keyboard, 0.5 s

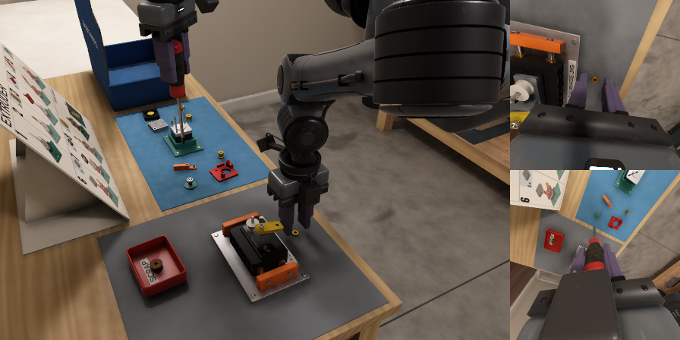R -139 324 720, 1 100 0, 43 0 90, 30. L 75 566 592, 0 100 1, 89 -1 46, 28. Base. Camera 595, 0 60 80, 100 0 0

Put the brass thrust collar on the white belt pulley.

R> x30 L> f14
